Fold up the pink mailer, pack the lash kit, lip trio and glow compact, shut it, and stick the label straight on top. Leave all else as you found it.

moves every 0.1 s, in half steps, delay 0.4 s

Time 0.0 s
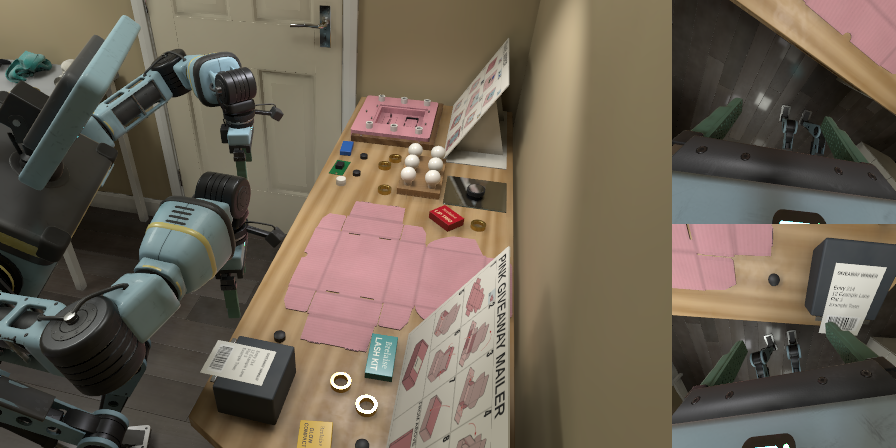C537 R451679434500600500505500400110e421634364 L443670528500600500505500400110e394631586

hold
B502501499
B505505497
B511510494
B517515491
B522520488
B526524485
B531528483
B534531481
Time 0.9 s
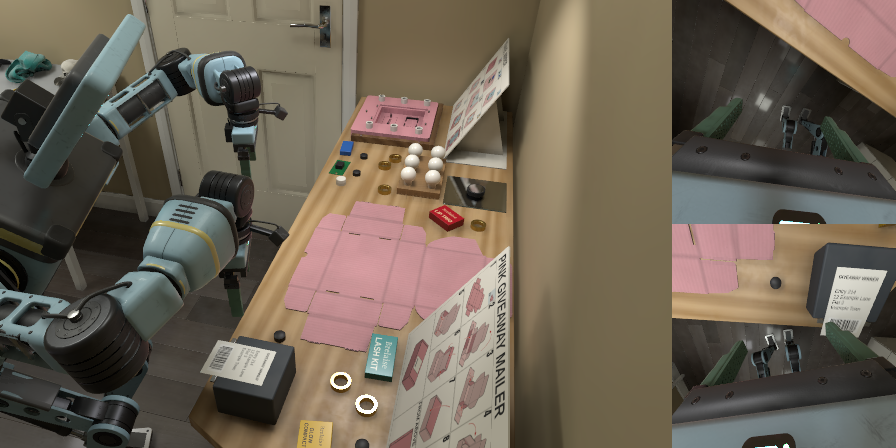C537 R453679435500600500504500400110e422634365 L446670529501600500504500400110e397631588

B537533480
B539534479
B540535478
B540535477
B540536477
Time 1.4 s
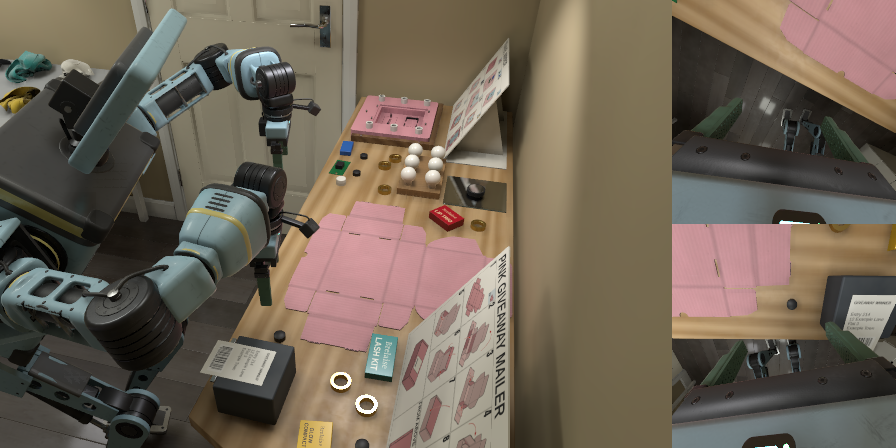C537 R467679443500600500498500400110e431634373 L466670537501600500498500400110e419631597

B539534479
B537533480
B534530481
B530527483
B526524486
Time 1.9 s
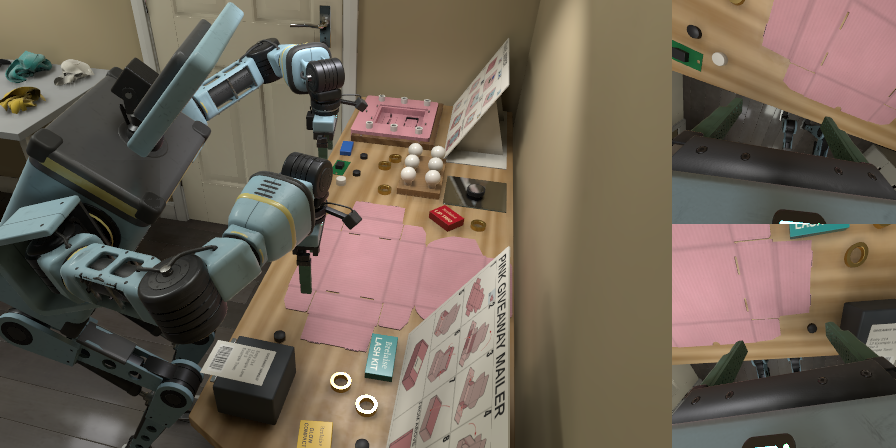C537 R486679451500600500489500401110e444634384 L493670545500600500489500401110e451631609

B522520488
B517515490
B512511493
B506506497
hold
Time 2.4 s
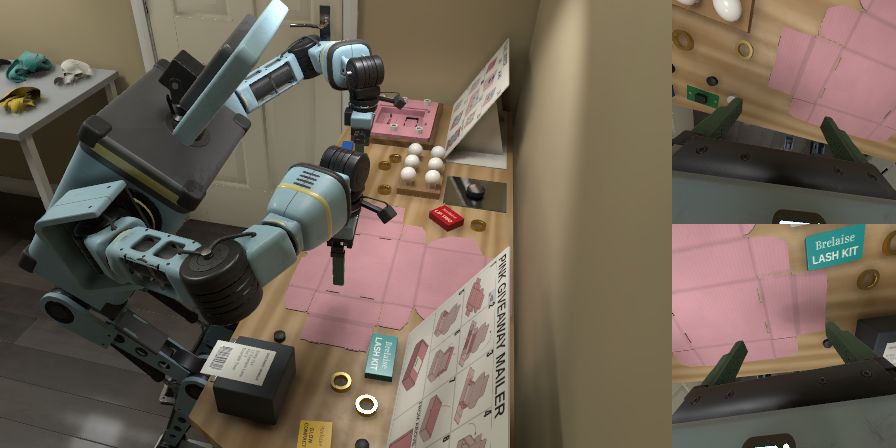C537 R502679456499600500483500401110e456634393 L515670549500600500483500401110e478631616

hold
hold
hold
hold
R512510486500502500500 L520516489500502500500
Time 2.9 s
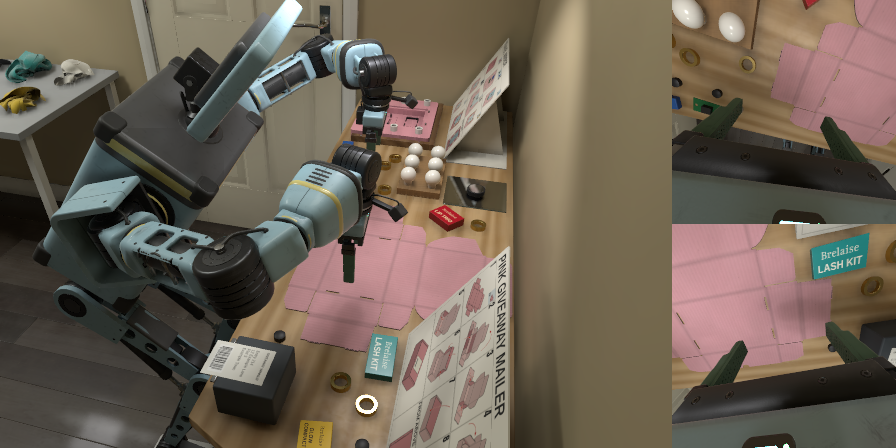C537 R506679457499600500481500402110e460634395 L520670550500600500481500402110e487631618

R525520474497502501479 L539532479503502499479
R532526468497502501500 L550542474503502499500
R530526470499504502462 L550540474501504498460
R529524469498504499500 L547538474501504498500
R529524469498504499470 L547538474503504499468
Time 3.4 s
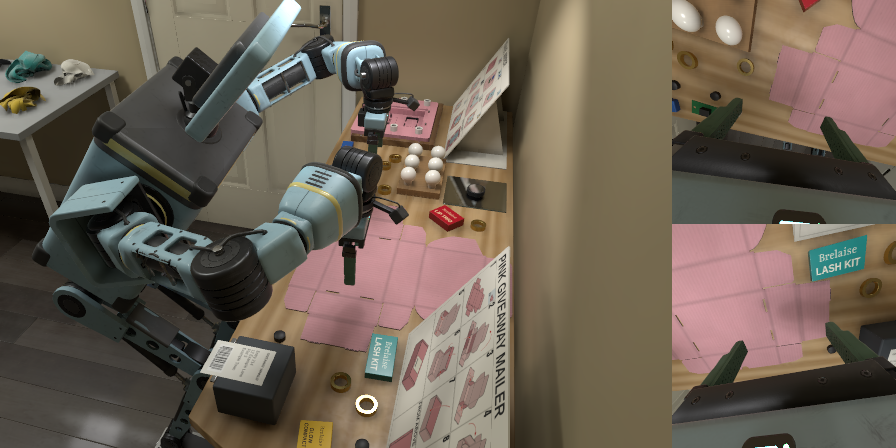C537 R507681455500600500481500402110e460635395 L523672549501600500480500402110e488632617

R529524469 L549540475e523512460
R529524469497502501472 L549540475501502498472e521510459
R529530469497504501500 L547544474501504498500
R529542472497504501466 L544556475501504498467
R522564479 L531572483
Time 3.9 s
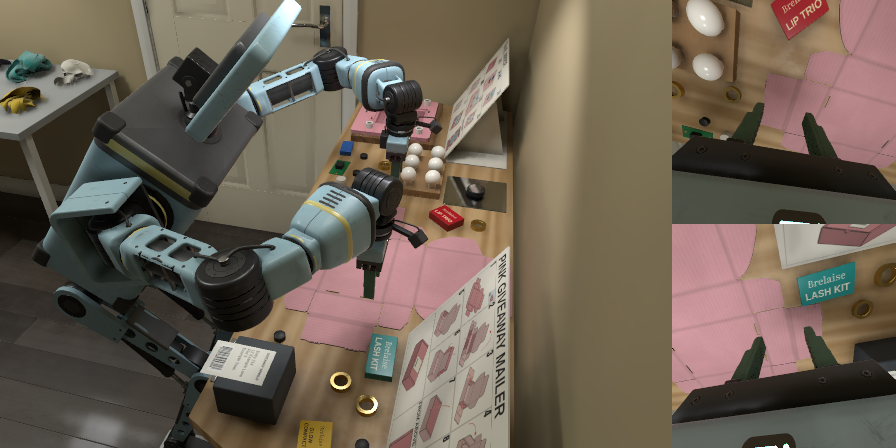C537 R516688447499600498478498403048e460639394 L536683541500600502477502403048e495636606

R512576489 L517580493
R503552495e501516498 L507556497
R501518498e500498500
Re500498500
hold
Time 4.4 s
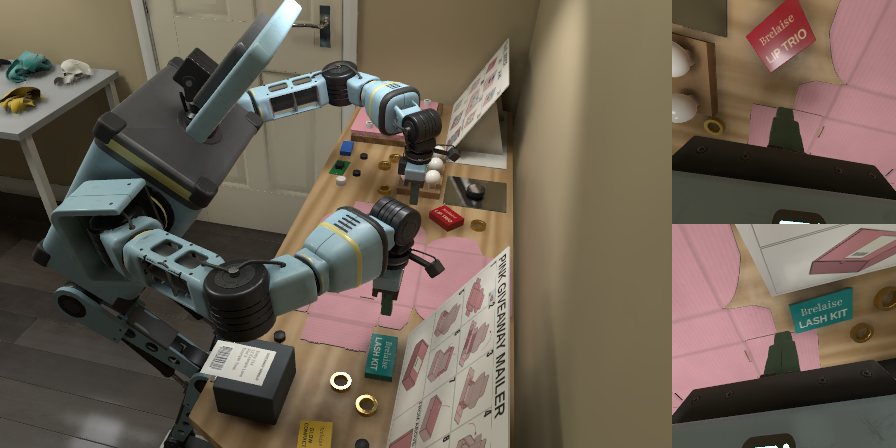C537 R522700439498600496475496403000e462645394 L547699535501600503475503403000e501642596

hold
R502514501500502500500 L501516498
R502530501501502498500 L501530498
R501538503 L501538498
R501534503 L499534497
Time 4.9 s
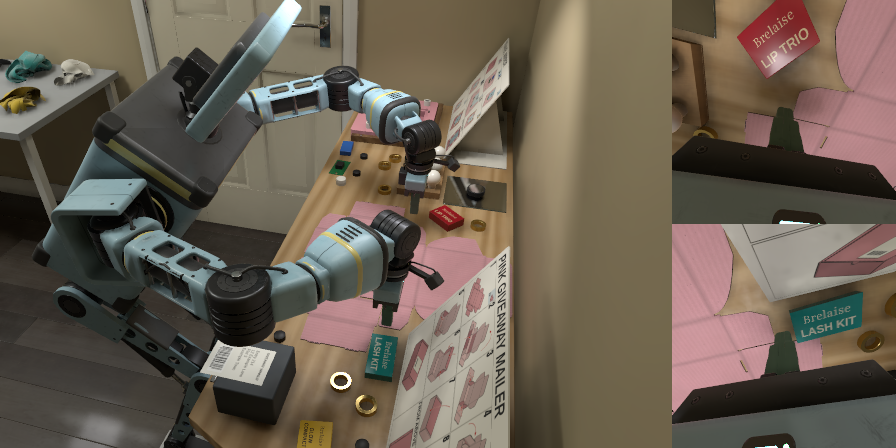C537 R523705439499600496475496403000e462647394 L548704535501600503475503403000e501645596

R501524506 L498526496
R501516506 L499514494
R503508509 L498506492
R504504515 L496504485
R504498512500500500500 L497498486
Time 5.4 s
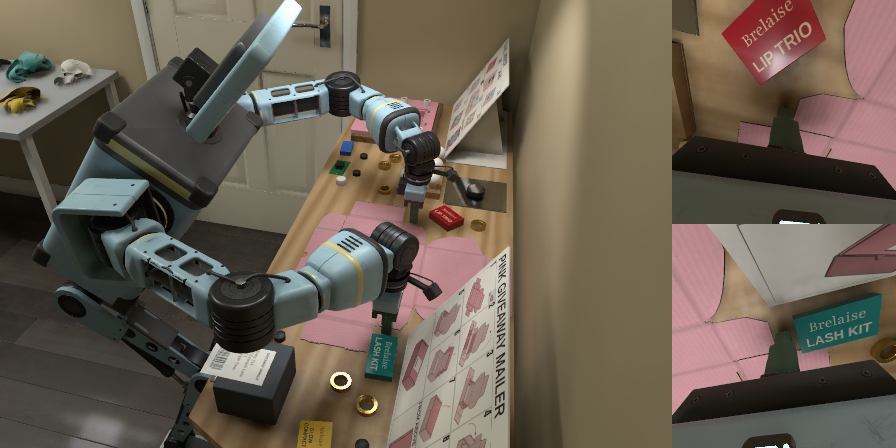C537 R523712440499600497474497403000e462650394 L548711534501600503475503403000e502649595

R503488507 L498490492
R503474509 L498476489
R503462514 L496464485e499478494
R504458522 L494456477497502501500e500470486
R507456532 L491456467e501474481
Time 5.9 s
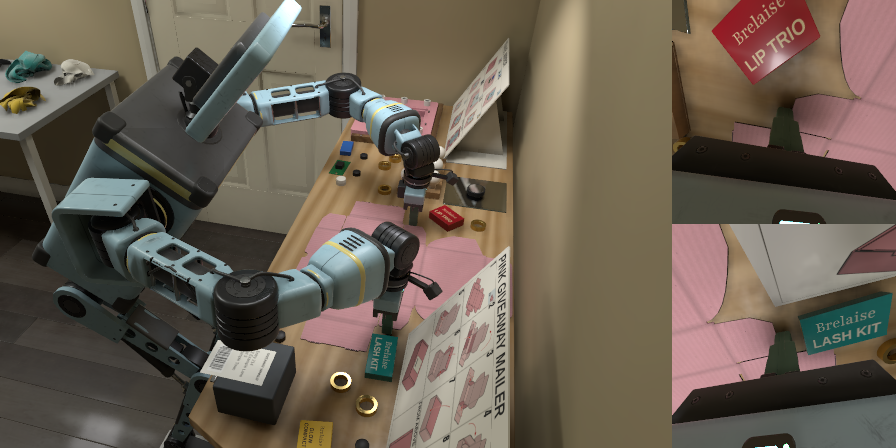C537 R523713441499600496474495403000e464651396 L547712533501600504476504403000e502649594

R511458544507500497500 L489460456493502503500e503482478
R510472541511500498500 L490472459488500504500e504498488
R501492503519498496500 L498490496481500506500e496508524
R489514460526498494500 L509516540474500506500
R488546450529500493500 L511548547471500507500
